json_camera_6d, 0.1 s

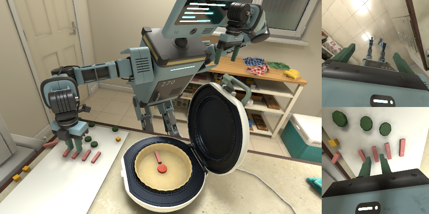R -327 156 680, -7 84 54, 97 18 -15, 26. L 314 -229 868, -7 83 55, -85 24 -48, 110. Base. Camera 571, 7 -83 -55
{"right": {"position": [-0.327, 0.156, 0.680], "rotation": [0.217, -0.513, 0.830, 0.974, 0.175, -0.146], "gripper": 0.026}, "left": {"position": [0.314, -0.229, 0.868], "rotation": [0.529, 0.496, -0.688, -0.845, 0.239, -0.478], "gripper": 0.110}, "base": [0.000, 0.000, 0.000]}

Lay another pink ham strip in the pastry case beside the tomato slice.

{"right": {"position": [-0.327, 0.168, 0.690], "rotation": [0.217, -0.513, 0.830, 0.974, 0.175, -0.146], "gripper": 0.026}, "left": {"position": [0.314, -0.229, 0.868], "rotation": [0.529, 0.496, -0.688, -0.845, 0.239, -0.478], "gripper": 0.110}, "base": [0.000, 0.000, 0.000]}
